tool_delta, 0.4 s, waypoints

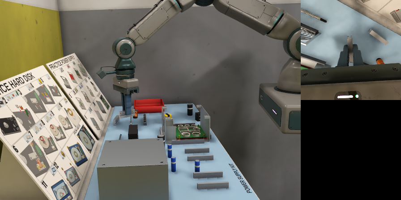R -95 292 1039, 0 100 0, -54 0 84, 9. Base. Camera 369, -1 24 97, 100 3 0

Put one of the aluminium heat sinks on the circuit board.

R438429449501499527491 B500500500
